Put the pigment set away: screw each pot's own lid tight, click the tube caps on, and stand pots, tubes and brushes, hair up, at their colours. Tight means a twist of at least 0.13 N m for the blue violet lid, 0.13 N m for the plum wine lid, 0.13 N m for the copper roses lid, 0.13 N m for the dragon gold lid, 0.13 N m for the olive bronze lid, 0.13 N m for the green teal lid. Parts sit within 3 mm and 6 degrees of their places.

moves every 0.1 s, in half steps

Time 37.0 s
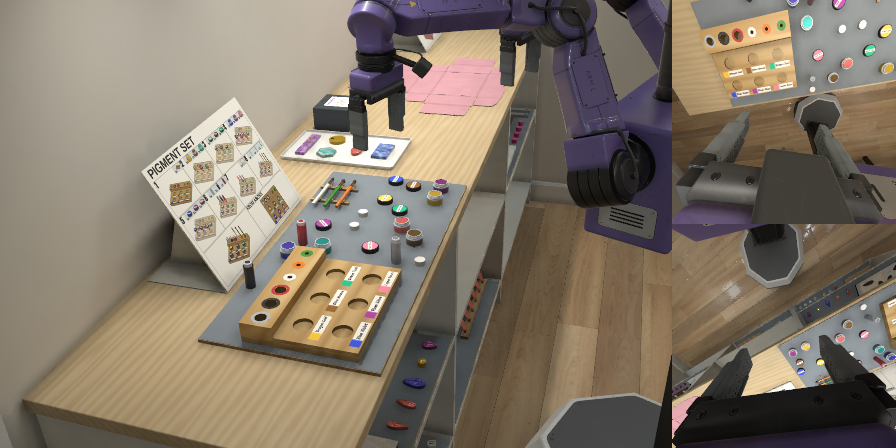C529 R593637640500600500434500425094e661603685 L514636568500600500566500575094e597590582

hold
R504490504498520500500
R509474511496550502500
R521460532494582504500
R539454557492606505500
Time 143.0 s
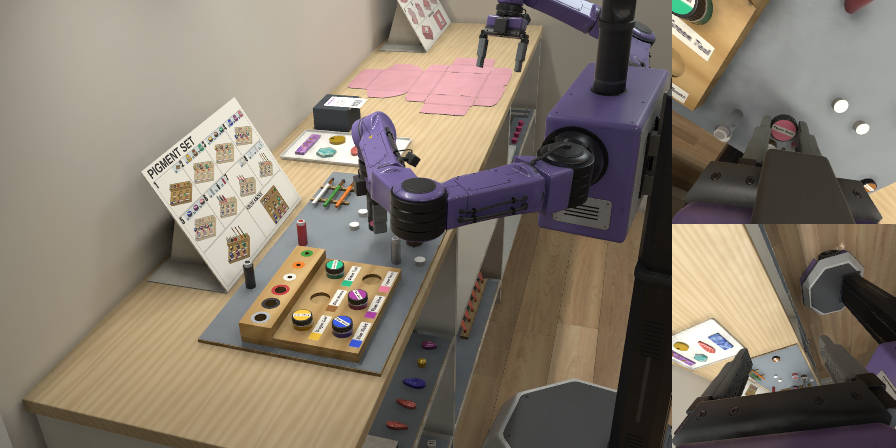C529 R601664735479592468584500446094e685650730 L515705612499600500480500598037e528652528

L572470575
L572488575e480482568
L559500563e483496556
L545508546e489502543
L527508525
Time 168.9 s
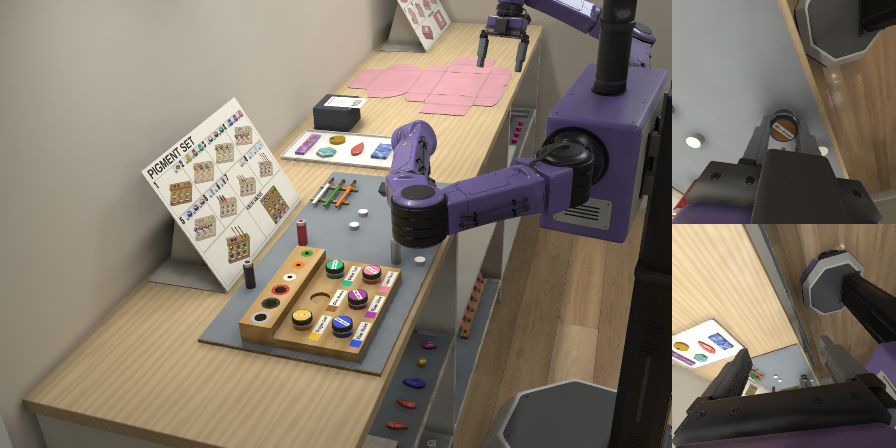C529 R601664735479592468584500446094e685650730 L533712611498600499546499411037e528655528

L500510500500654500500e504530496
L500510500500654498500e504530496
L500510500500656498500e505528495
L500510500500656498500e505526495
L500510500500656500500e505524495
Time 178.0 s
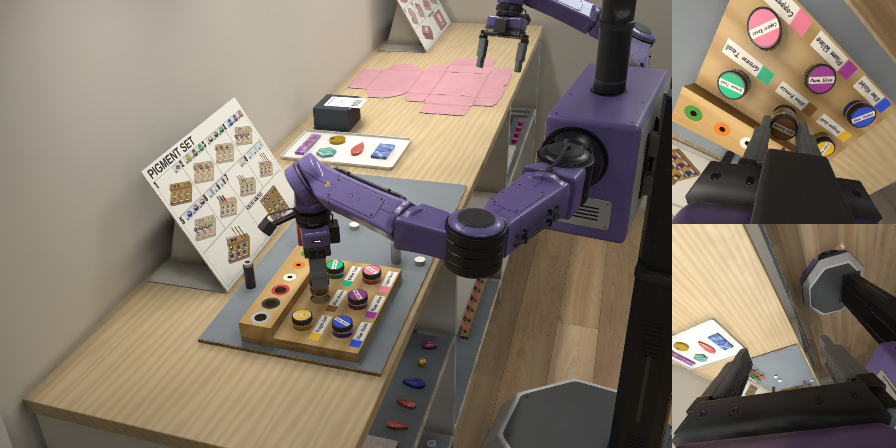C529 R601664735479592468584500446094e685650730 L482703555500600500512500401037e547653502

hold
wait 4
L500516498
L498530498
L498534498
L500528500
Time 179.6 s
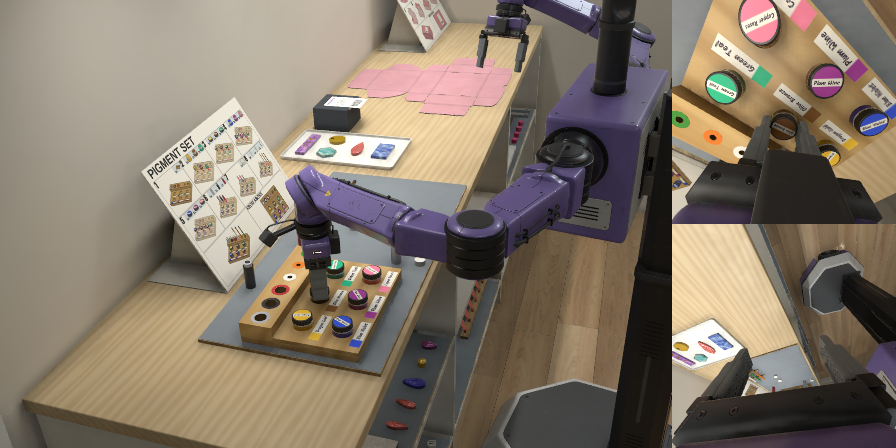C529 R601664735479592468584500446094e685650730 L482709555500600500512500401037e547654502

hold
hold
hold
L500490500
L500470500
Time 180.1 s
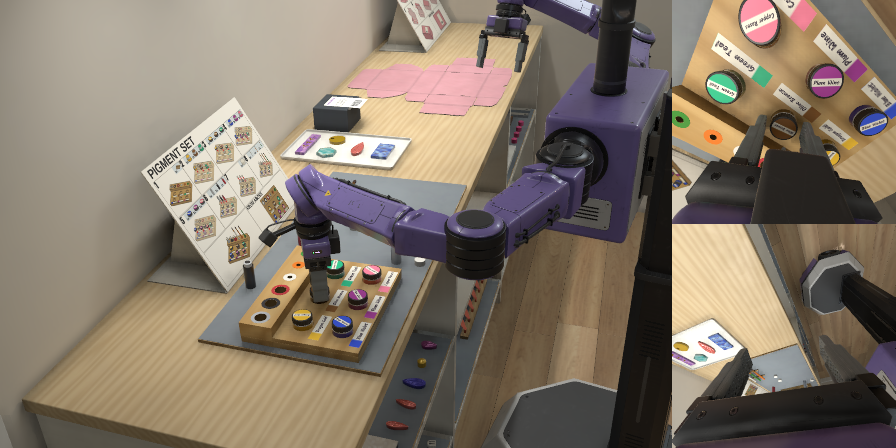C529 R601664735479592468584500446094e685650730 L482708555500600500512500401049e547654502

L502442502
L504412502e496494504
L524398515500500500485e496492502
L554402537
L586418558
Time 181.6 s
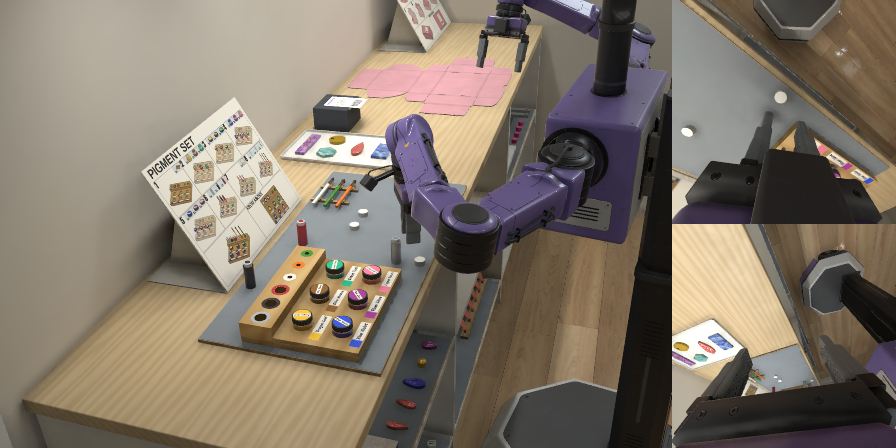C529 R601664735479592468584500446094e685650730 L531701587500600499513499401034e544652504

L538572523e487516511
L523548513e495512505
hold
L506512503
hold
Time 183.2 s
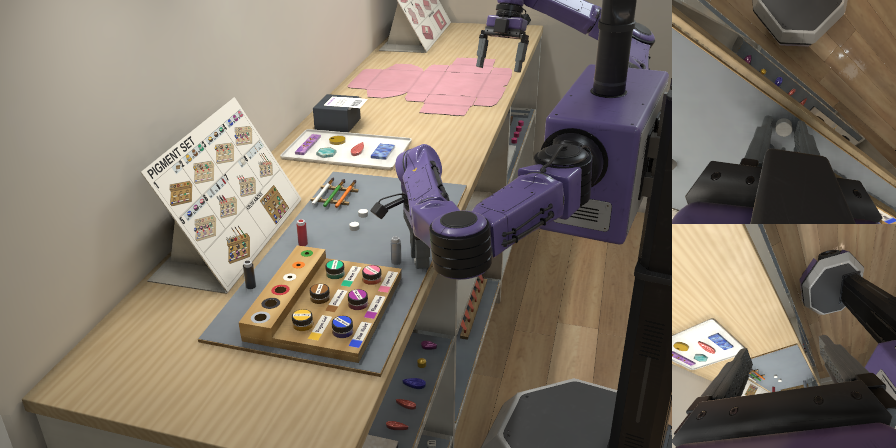C529 R601664735479592468584500446094e685650730 L534717589500600500512500401034e542656506

hold
hold
L500500500500500500497
hold
L500500500500500500497
hold
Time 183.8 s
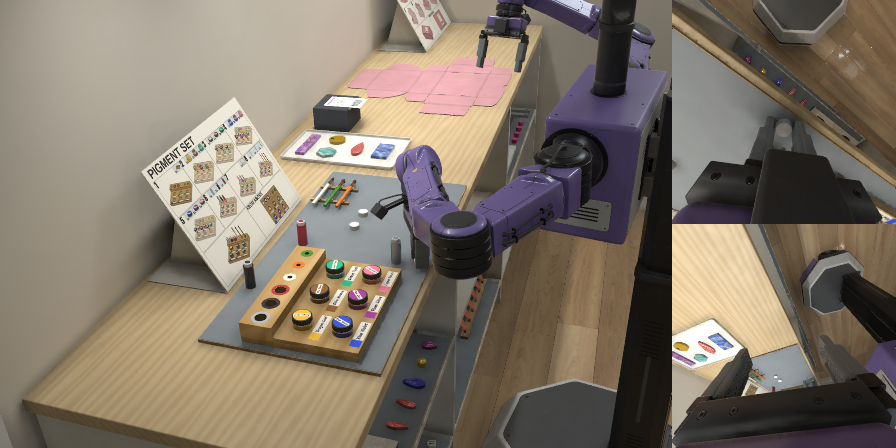C529 R601664735479592468584500446094e685650730 L534717589500600500512500401028e542656506

L500500500500500500497
hold
L500500500500500500497
hold
L500500500500500500497
hold
L500496500
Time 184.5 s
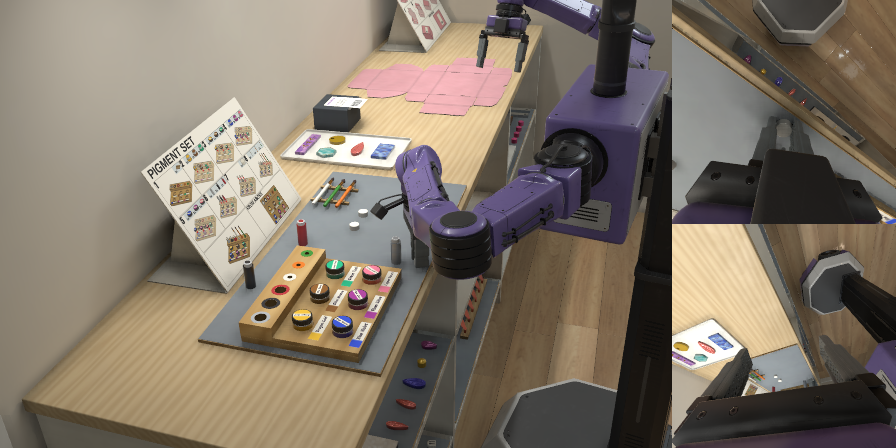C529 R601664735479592468584500446094e685650730 L534717589500600500512500401023e542656506

L500480500
L498460500
L496440500
L492426501
L483418504
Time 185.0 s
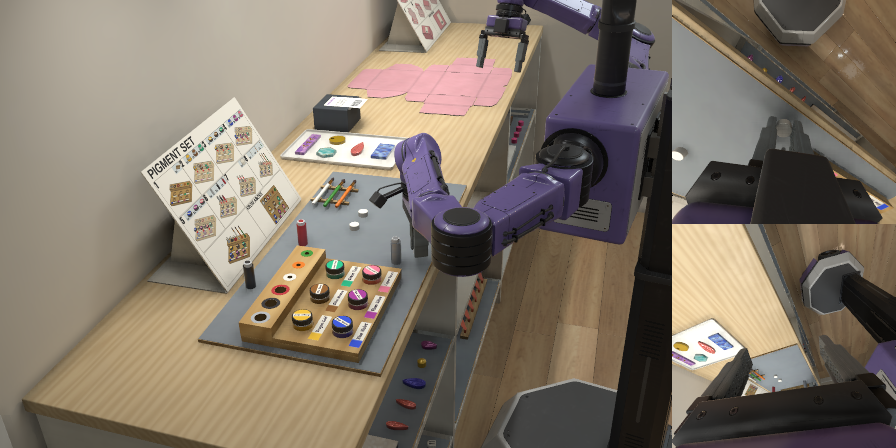C529 R601664735479592468584500446094e685650730 L534709589500600500513500401023e543654506

L473418507
L459428509
L448442512e479490522
L446466512
L454488511
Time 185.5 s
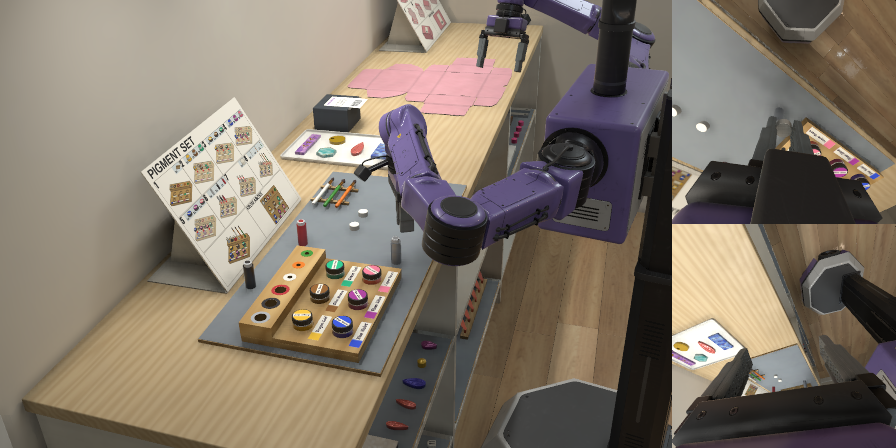C529 R601664735479592468584500446094e685650730 L526695591500600500512500401023e540651509

L469500506
hold
hold
hold
hold
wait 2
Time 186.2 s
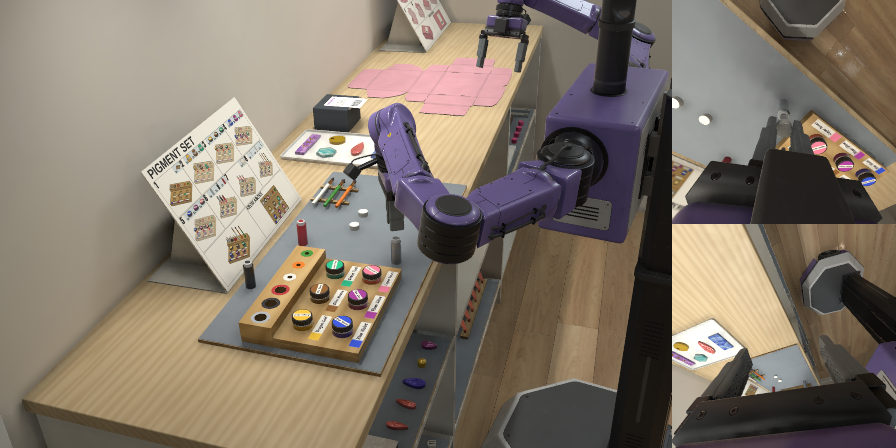C529 R601664735479592468584500446094e685650730 L522695592500600500512500401023e538652511

hold
L500512500500500502490
L500524502500500502490
L500534502500500500490
L500538500
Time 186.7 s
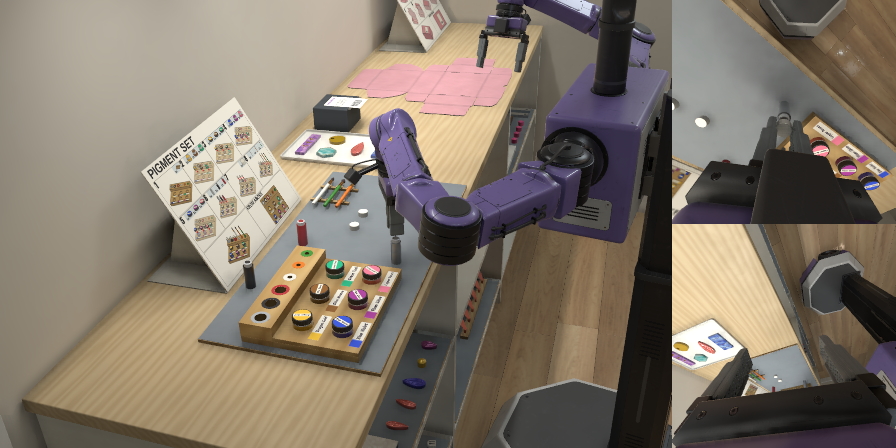C529 R601664735479592468584500446094e685650730 L522699592500600500512500401022e538652511

L500532500
L502526500
hold
L502508500
hold
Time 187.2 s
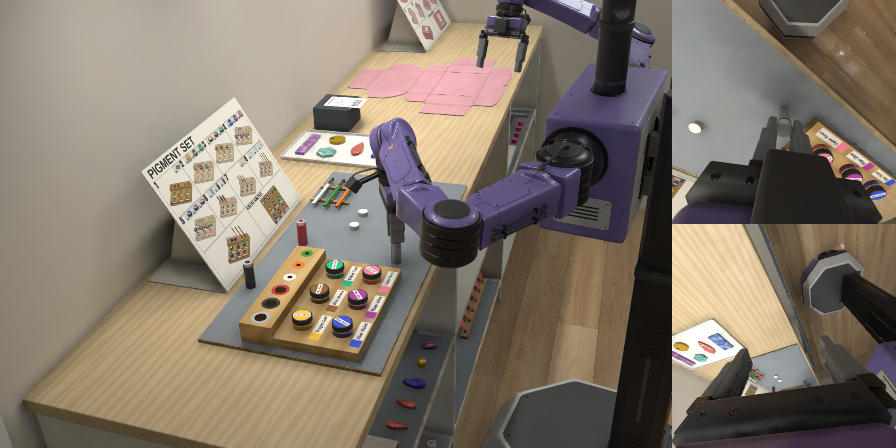C529 R601664735479592468584500446094e685650730 L522703592500600500512500401022e539653510

hold
hold
L500510500
L500518500
L500522500
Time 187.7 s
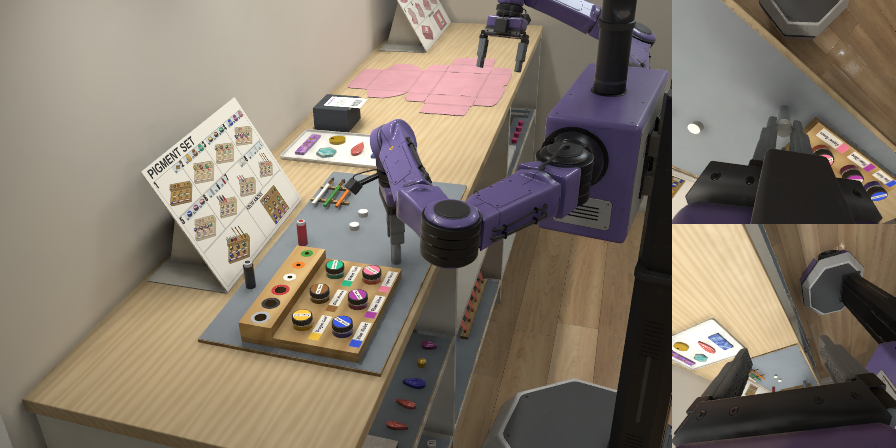C529 R601664735479592468584500446094e685650730 L522704592499600500512500401022e539654510

L500526498
L498526498
hold
L498524500
hold
hold
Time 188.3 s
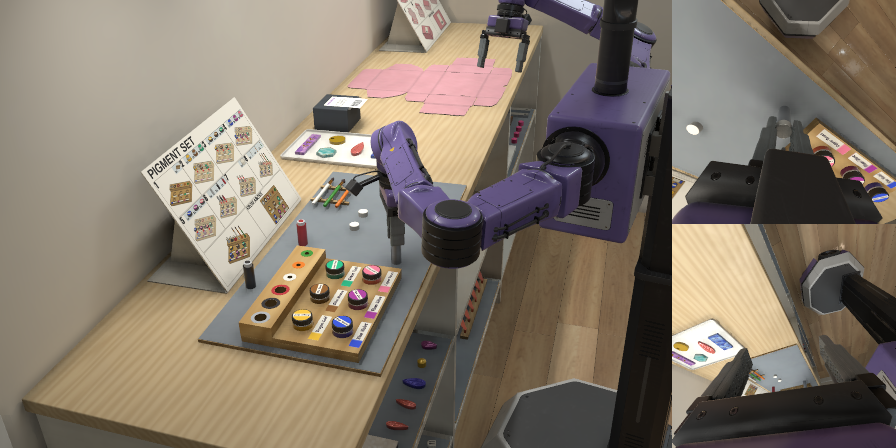C529 R602664735479592467584500446094e685650730 L522705592499600500512500401022e539654510

hold
L500508498
L498494498500498498500
L496478496500482498500
L489458491500464500500
L473436475500452500500
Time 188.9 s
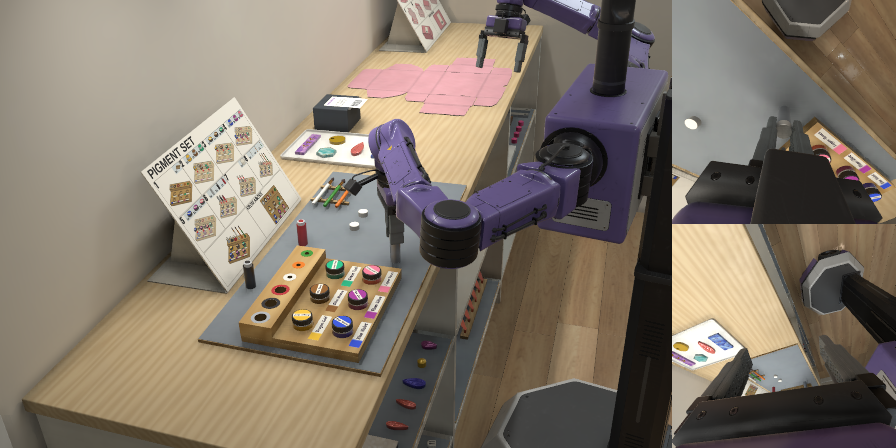C529 R601664735479592468584500446094e685650730 L521702592500600500520500402022e539653510

L451426456500446500500
L422428430500444500500
L398438411500442500500
L383450398500442500500
L378462391498442500500
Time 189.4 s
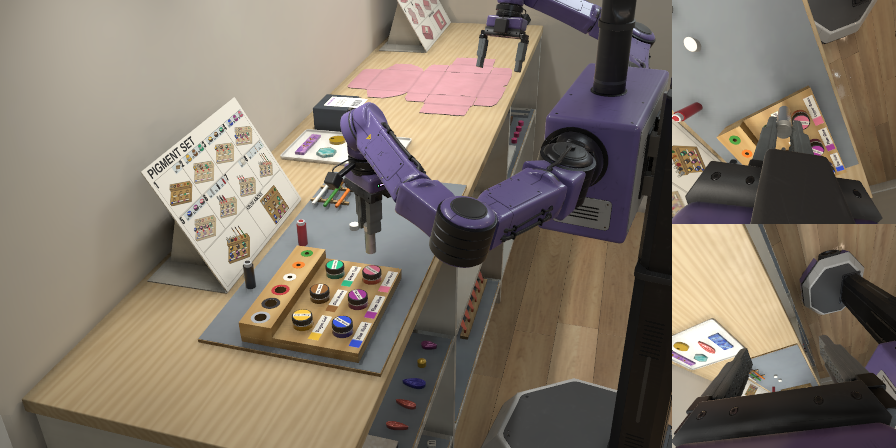C529 R601664735479592468584500446094e685650730 L506689579500600501555500417022e543650505

L374472387498442500500e507504491
L373482384498442502500e500508498
L371490384498442502500e493504507
L371498384498442502500
L371504384498442502500
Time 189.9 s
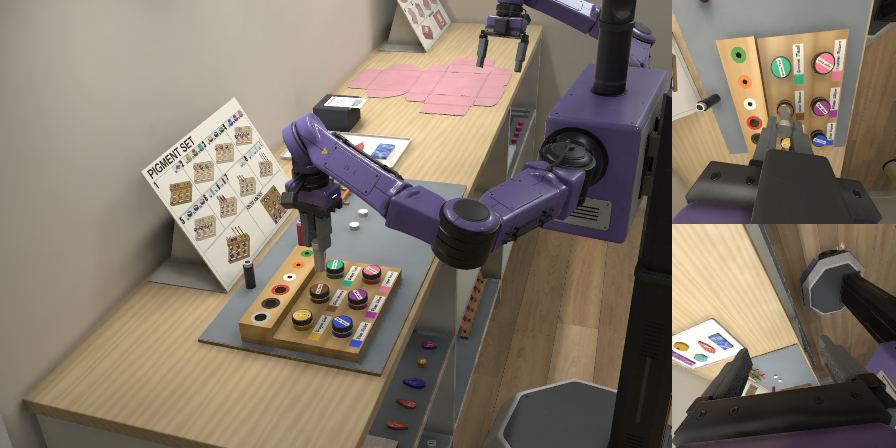C529 R601664735479592468584500446094e685650730 L481685557501600500583499445022e543651505

L372510386500442502500
L385514396498442502500
L402518412498442504500
L427520435498442504500
L451518456498446504500
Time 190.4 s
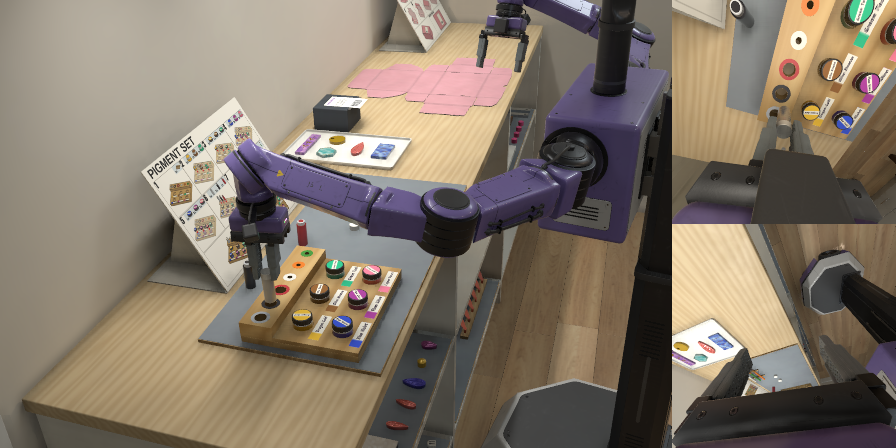C529 R601664735479592468584500446094e685650730 L460687539501600501598499478022e537649513

L471512474498460502500
hold
hold
hold
hold
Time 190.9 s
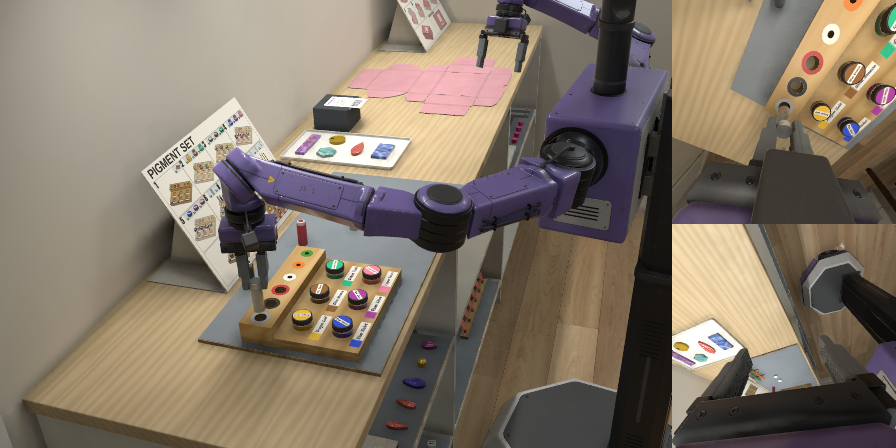C529 R601664735479592468584500446094e685650730 L455689534500600500600500499022e535649515

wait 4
L502518500500500502500
L502534500
L502538498
L500530500e507516493
L500518500
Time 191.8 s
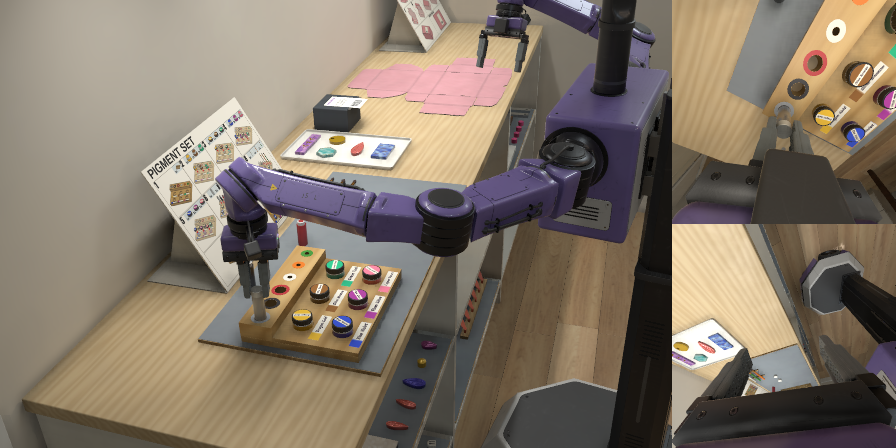C529 R601664735479592468584500446094e685650730 L455694534499600500600501499022e536650514

hold
hold
hold
hold
L500514500
L500528500
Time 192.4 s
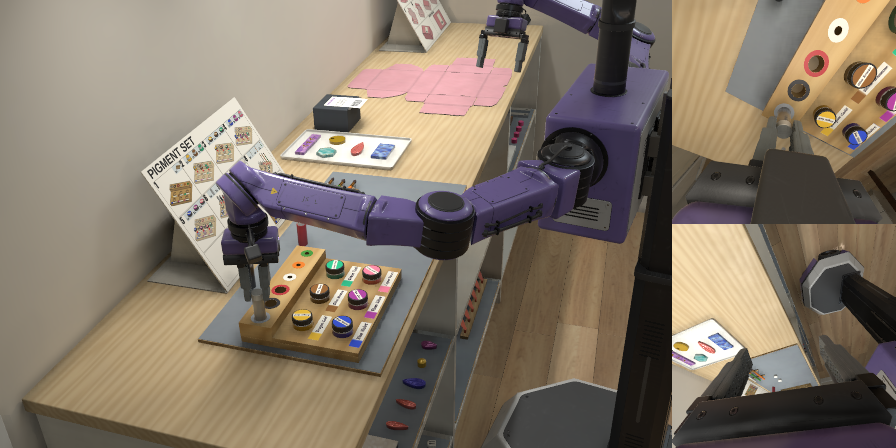C529 R601664735479592468584500446094e685650730 L455696534499600500600501499022e536651513

L500534500
L500530500
L500520498
L500510500500500502512
hold
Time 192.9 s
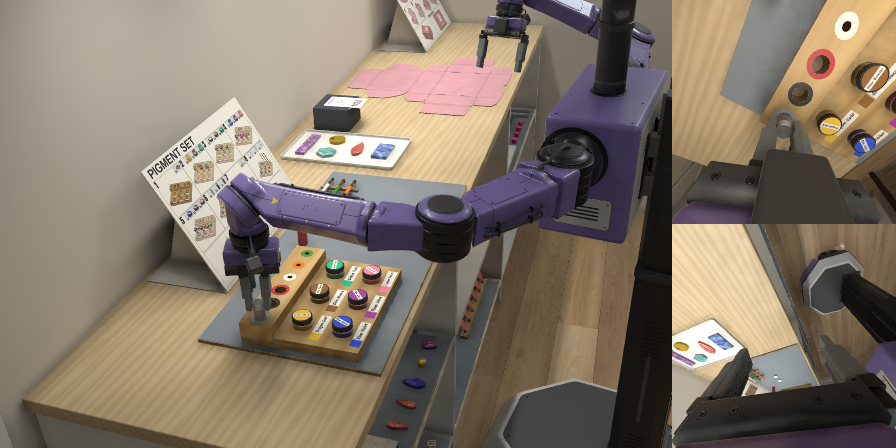C529 R601664735479592468584500446094e685650730 L455701534499600500600501499022e537653513

hold
hold
L500496500
L500480500
L504460504
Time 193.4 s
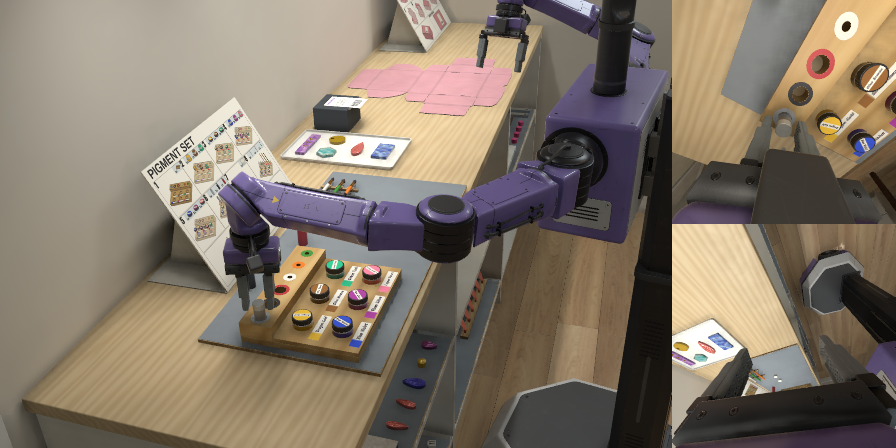C529 R601664735479592468584500446094e685650730 L455700534499600499600501499034e537653513

L513442526
L526432553
L542438590
L554452619
L564472638500500498500e493496509
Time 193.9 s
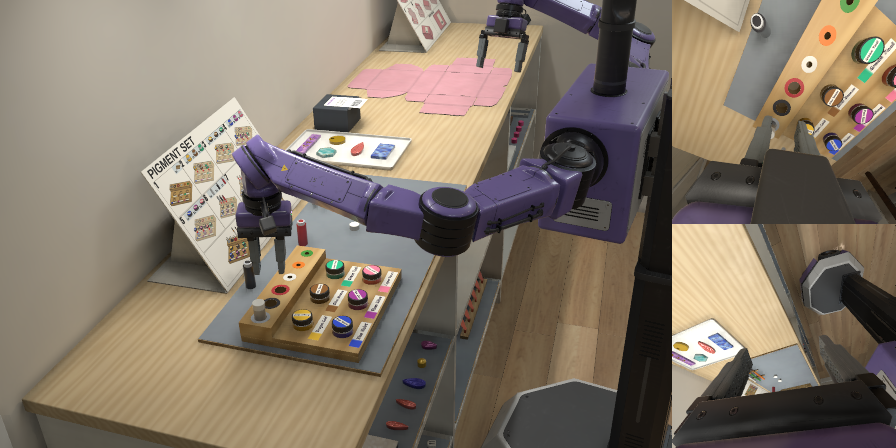C529 R601664735479592468584500446094e685650730 L461689546498600499600502499034e537649513

L569484647
L571496651
L571504651
L573510654
L573516652e470494551
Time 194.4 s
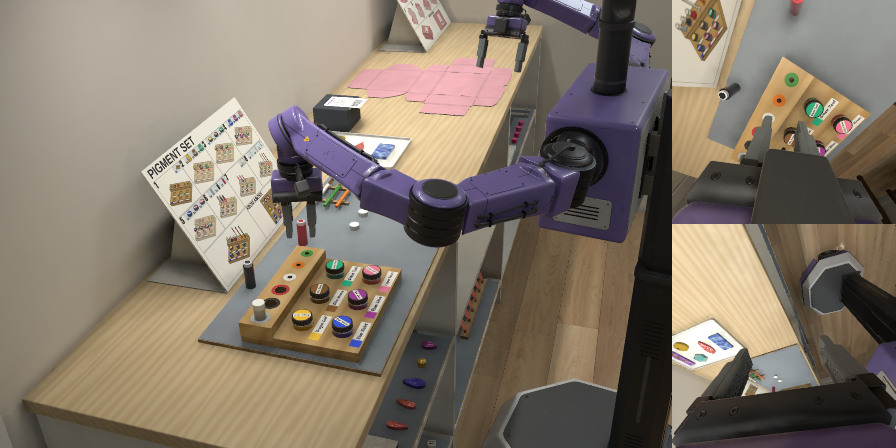C529 R601664735479592468584500446094e685650730 L476688578499600499600501499034e534648518

L571522651502500498500e467500559
L571528649
L569534649
L569542647
L567552645e470506587
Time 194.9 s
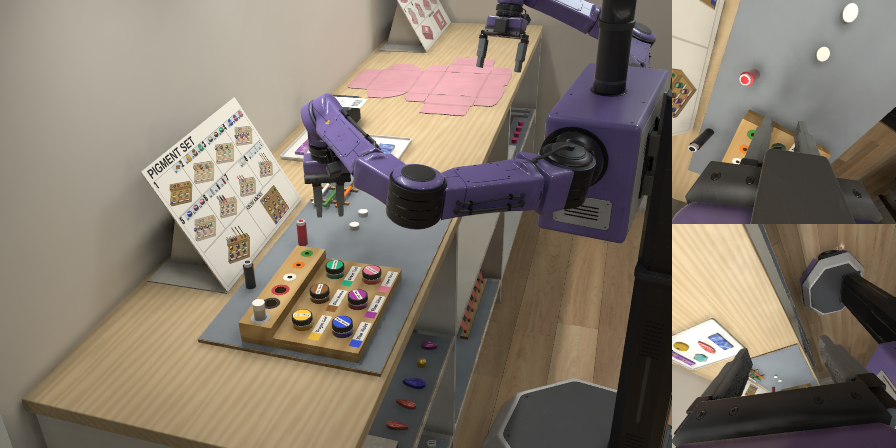C529 R601664735479592468584500446094e685650730 L490694608499600499600501499034e527647531

L564560638e471518595
L556566619
L547566598
L534558570
L521546545
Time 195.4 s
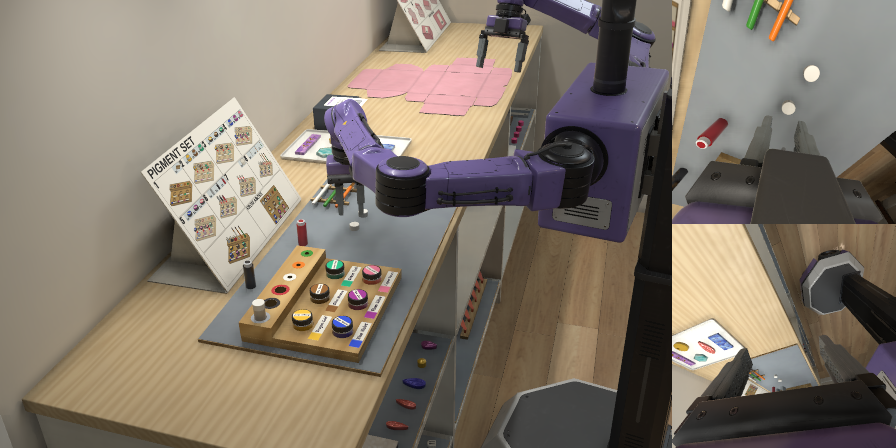C529 R601664735479592468584500446094e685650730 L499705628499600499600501499034e523650547

L511530523
hold
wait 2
L500500500
hold
L500502500
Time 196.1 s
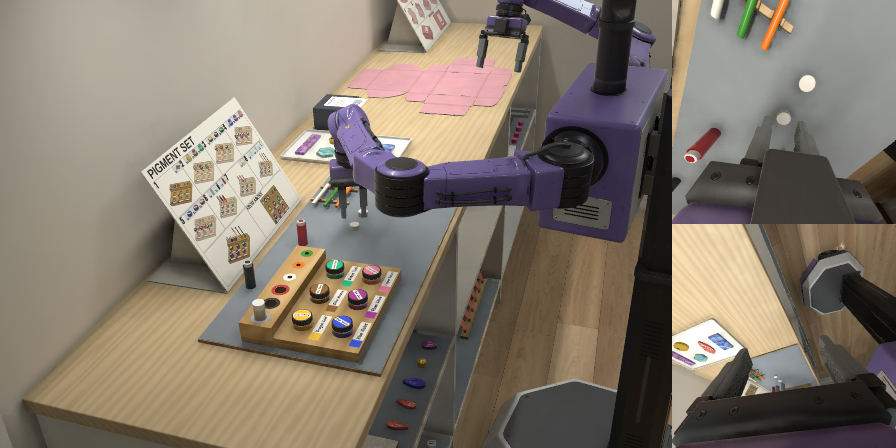C529 R601664735479592467584500446094e685650730 L501709631499600500600501499034e523652550

L500512500
L500524500500500498500
L500534500e498520502
L500538500e500522504
L500532500e500520502
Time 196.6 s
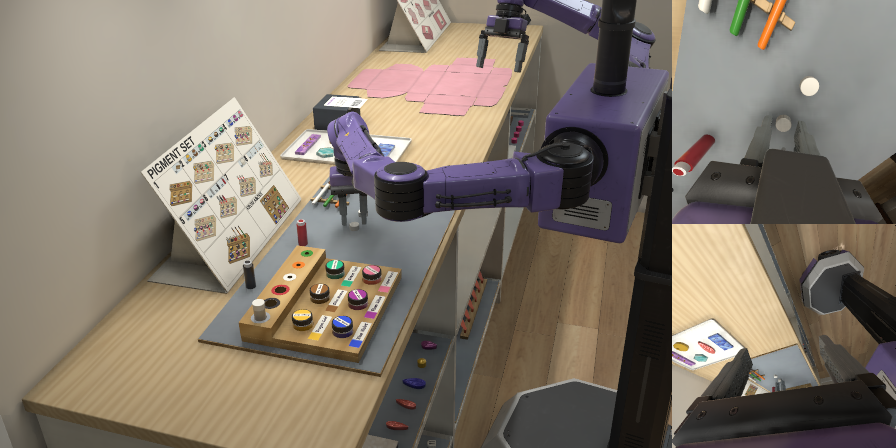C529 R601664735479592467584500446094e685650730 L501714631500600500600500499034e523654550

L500524500
hold
hold
hold
hold
L500500500500500500497
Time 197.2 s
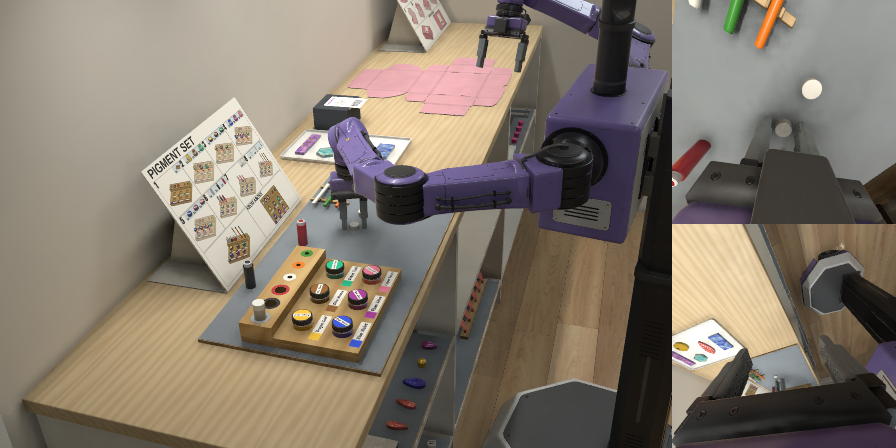C529 R601664735479592468584500446094e685650730 L501717631500600500600500499034e523656550

hold
hold
L500500500500500500497
hold
L500500500500500500497
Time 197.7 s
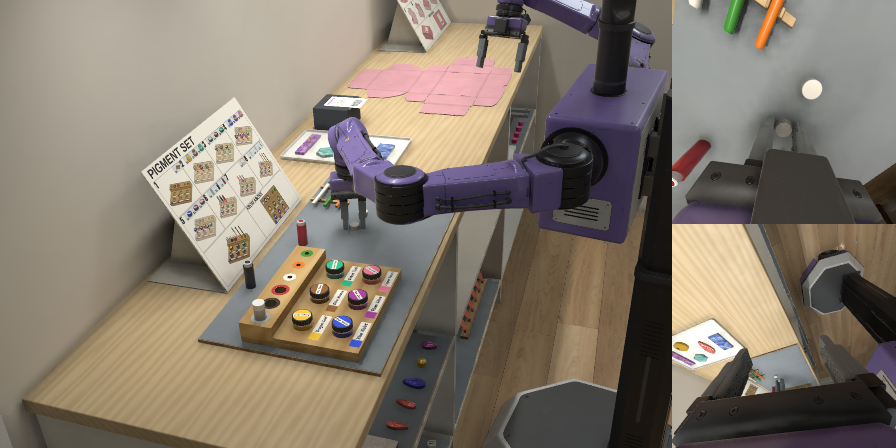C529 R601664735479592468584500446094e685650730 L501717631500600500600500499025e523656550

hold
L500500500500500500497
hold
L500500500500500500497
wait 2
L498490498
L496472496
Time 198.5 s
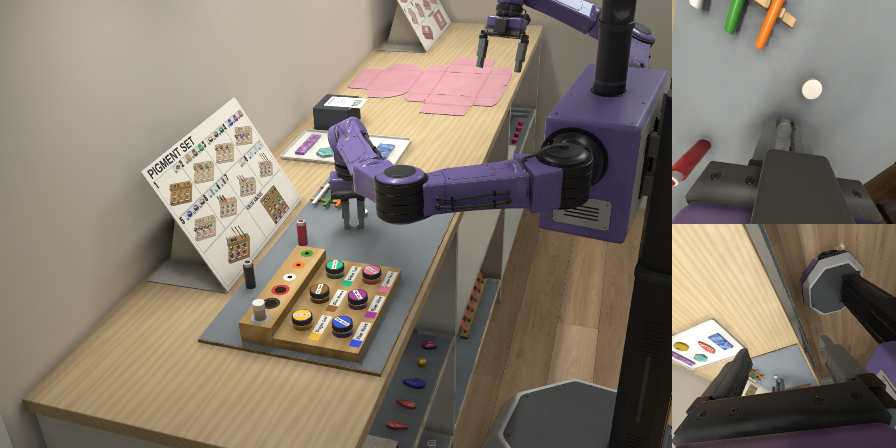C529 R601664735479592468584500446094e685650730 L501716631500600500600500499023e523656550

L489446487
L477422475e502470484
L457410455
L433408434
L415420417
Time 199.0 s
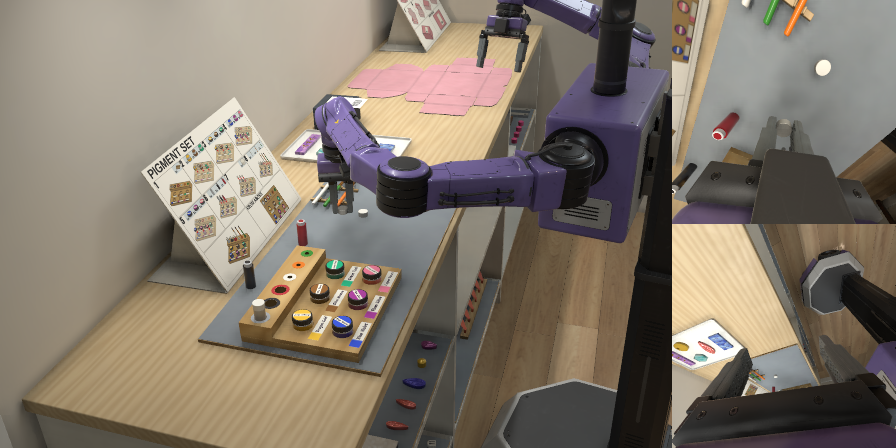C529 R601664735479592467584500446094e685650730 L493701623500600500600500499023e523650546

L405434404e509482461
L397450397e508492465
L394462393e508502469
L392476391
L390486388
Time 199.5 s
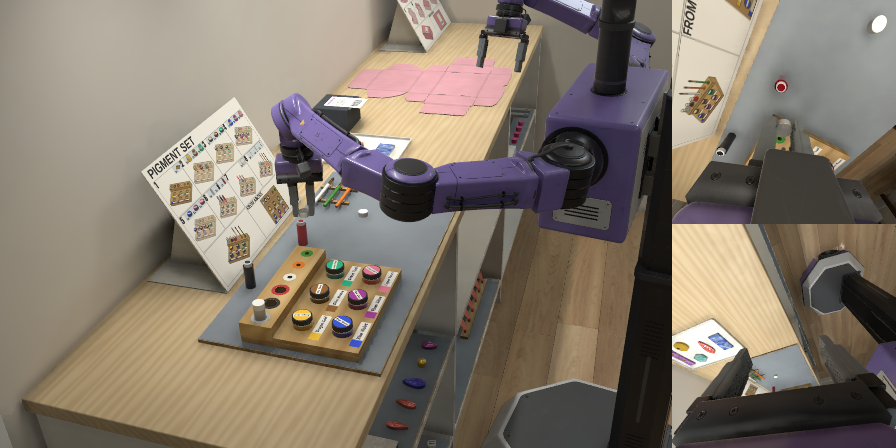C529 R601664735479592468584500446094e685650730 L472692603501600501600499499023e525648539

L390494388
L390502388
L396510395e495510522
L406516406e492514535
L425520423
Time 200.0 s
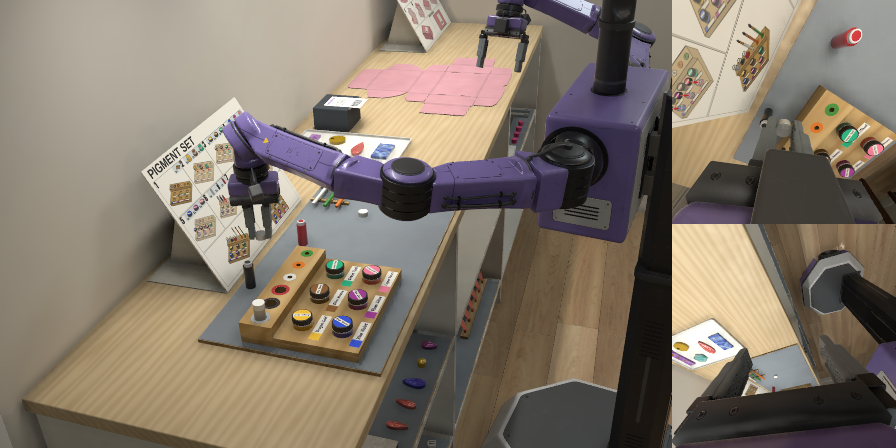C529 R601664735479592468584500446094e685650730 L452693583501600501600499499023e524649541

L444520443
L464516464
hold
hold
hold
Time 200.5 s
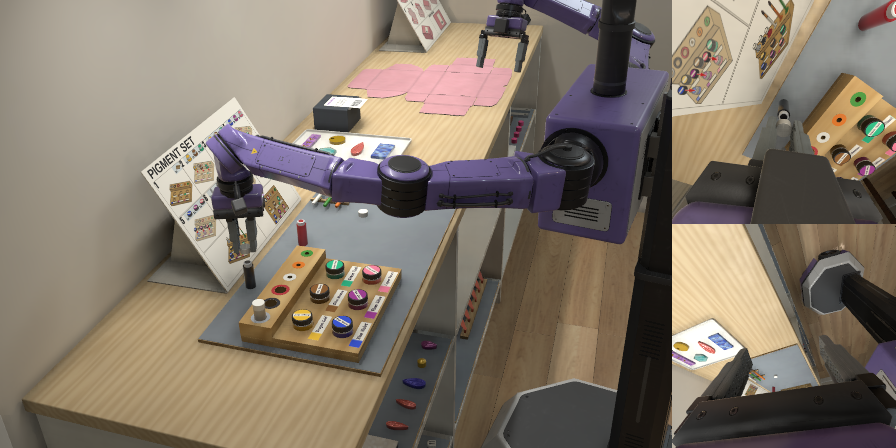C529 R601664735479592468584500446094e685650730 L446695577501600500600499499023e523650546

hold
L500500500500500502500
hold
L500500500
hold
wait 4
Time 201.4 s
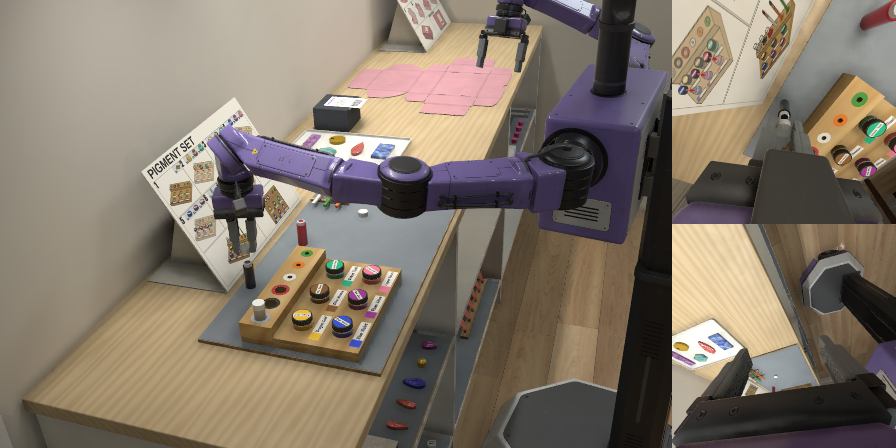C529 R601664735479592468584500446094e685650730 L446695577500600500600500499023e523650546

L500512500500500500490
L500524502500500498490
L500534502500500498490
L500536502
L500532500
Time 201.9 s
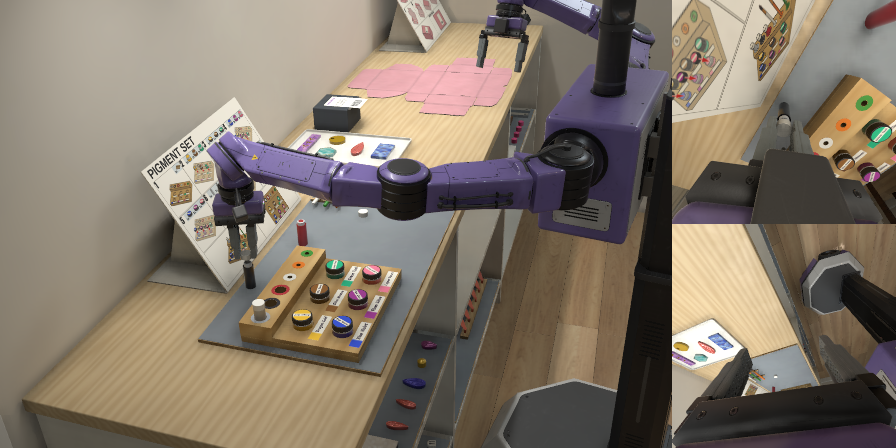C529 R601664735479592468584500446094e685650730 L446700577501600500600499499022e523651546

L500524500
L502516498
hold
L500508500
hold
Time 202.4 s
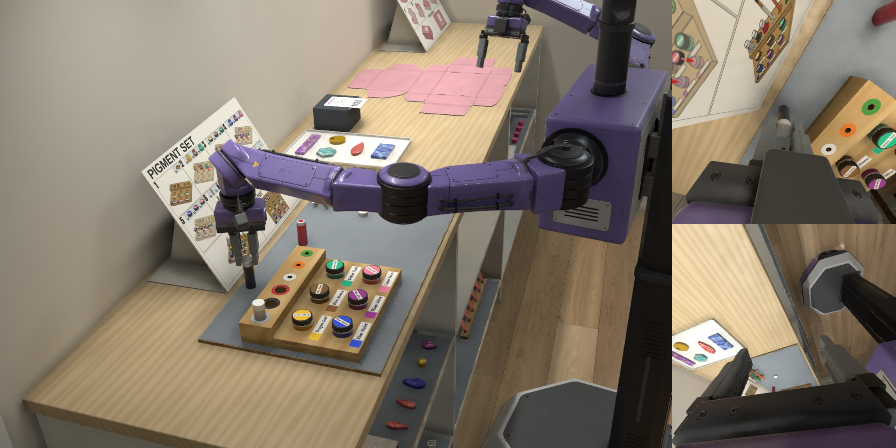C529 R601664735479592468584500446094e685650730 L446703577500600500600500499022e523653545

hold
hold
hold
L500510500
L500518500
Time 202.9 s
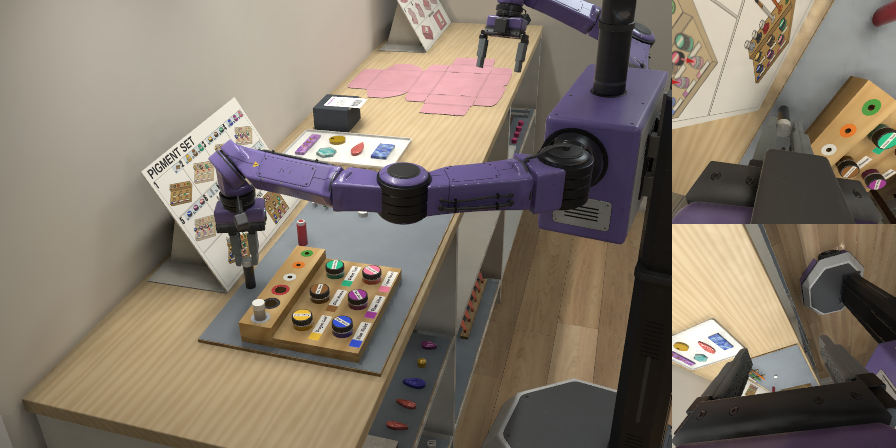C529 R601664735479592468584500446094e685650730 L446703577500600500600500499022e523653546

L500526500
L500530500
L498532500
hold
hold
